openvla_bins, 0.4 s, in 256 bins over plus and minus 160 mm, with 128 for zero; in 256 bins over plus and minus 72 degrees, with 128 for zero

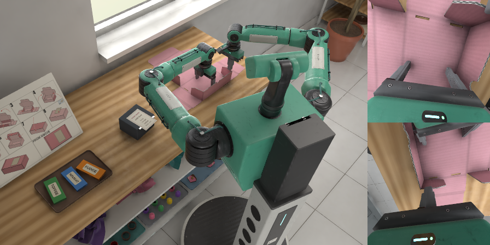R 240 -286 1923, -3 68 74, -73 -52 44, 0. L 110 -214 1932, 5 59 81, 73 53 -43, 94. Base. Camera 1293, 5 -67 -74

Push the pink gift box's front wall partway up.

145 125 102 128 128 128 93 128 128 128 128 128 128 219 128 128 128
